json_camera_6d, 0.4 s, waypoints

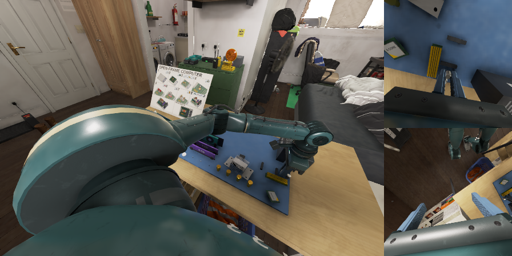R 397 250 17, 0 76 65, -54 -55 64, 110. L 371 175 519, 0 77 64, 48 -56 67, 13. Base. Head 57 40. Camera 498, 0 -77 -64
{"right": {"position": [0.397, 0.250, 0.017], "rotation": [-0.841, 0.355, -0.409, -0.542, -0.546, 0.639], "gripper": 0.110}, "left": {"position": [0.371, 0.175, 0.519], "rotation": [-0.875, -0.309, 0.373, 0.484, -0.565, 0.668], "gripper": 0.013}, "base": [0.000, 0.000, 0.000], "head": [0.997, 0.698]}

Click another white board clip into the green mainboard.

{"right": {"position": [0.397, 0.250, 0.017], "rotation": [-0.841, 0.355, -0.409, -0.542, -0.546, 0.639], "gripper": 0.110}, "left": {"position": [0.313, 0.132, 0.505], "rotation": [-0.875, -0.314, 0.367, 0.483, -0.564, 0.670], "gripper": 0.000}, "base": [0.000, 0.000, 0.000], "head": [0.996, 0.697]}
